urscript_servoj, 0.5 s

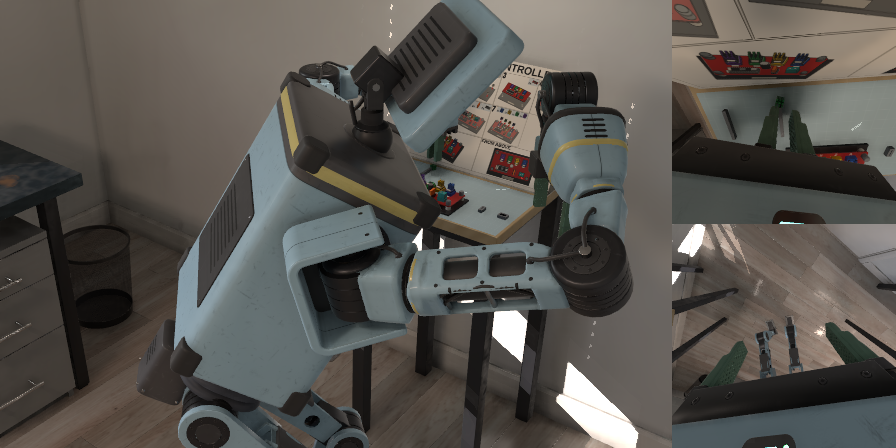R joints 135 31 -65 108 -66 116 -95, 411 -132 1102, 0 0 -100, 0 -100 0, 110. L joints -5 90 35 84 91 -89 22, 406 646 866, 0 -1 -100, 47 -88 1, 16. Torso joints 350. Base. Camera -87 -1296 1757, 11 87 -48, 99 -12 0
servoj([2.3582, 0.5435, -1.1357, 1.8874, -1.1598, 2.0177, -1.6554]) # right
rq_move(0) # right
servoj([-0.0940, 1.5770, 0.6069, 1.4585, 1.5890, -1.5484, 0.3837]) # left
rq_move(218) # left
set_torso([0.350])
set_base([0.000, 0.000, 0.0000])

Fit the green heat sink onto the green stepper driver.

servoj([-0.1279, 1.6192, 0.5737, 1.3981, 1.6278, -1.4832, 0.3193]) # left
